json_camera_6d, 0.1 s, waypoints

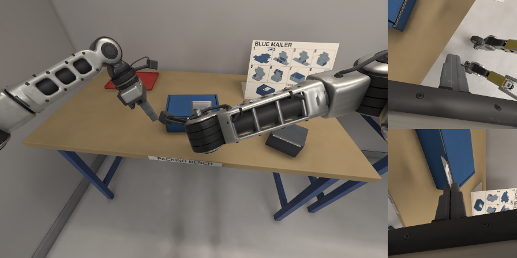R 17 -31 486, -1 -18 98, -1 -98 -18, 0. L -129 -40 503, 40 70 59, 26 53 -81, 0. Base. Head 0 46. Camera 528, 0 -70 -72
{"right": {"position": [0.017, -0.031, 0.486], "rotation": [-1.000, 0.010, -0.009, -0.008, -0.983, -0.184], "gripper": 0.000}, "left": {"position": [-0.129, -0.040, 0.503], "rotation": [0.876, -0.482, -0.029, 0.263, 0.526, -0.809], "gripper": 0.000}, "base": [0.000, 0.000, 0.000], "head": [0.000, 0.801]}

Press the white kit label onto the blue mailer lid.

{"right": {"position": [0.018, -0.031, 0.487], "rotation": [-1.000, 0.004, -0.004, -0.003, -0.983, -0.184], "gripper": 0.000}, "left": {"position": [-0.128, -0.039, 0.504], "rotation": [0.877, -0.480, -0.034, 0.259, 0.529, -0.808], "gripper": 0.000}, "base": [0.000, 0.000, 0.000], "head": [0.013, 0.800]}
